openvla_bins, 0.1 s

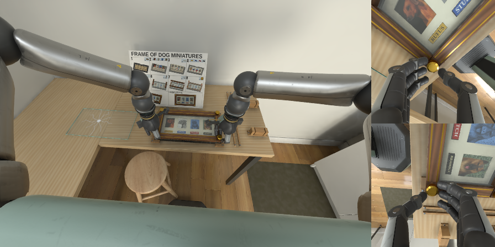R 176 60 677, -2 56 83, -11 -83 55, 24, tips 0 -22 145, 23 17 146, 0 20 147, -23 15 145. L -153 49 684, -2 56 83, 55 70 -46, 23, tips 0 19 144, 23 -19 147, 0 -21 147, -23 -16 146. Base. Head 4 54. Camera 646, 0 -58 -82

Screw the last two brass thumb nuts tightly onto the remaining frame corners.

127 127 129 129 103 94 67 128 128 128 128 128 128 128 128 128 128 129 127 129 128 128 128 104 94 68 128 127 129 128 128 128 128 129 128 128 128 128 128 128 128 128 128
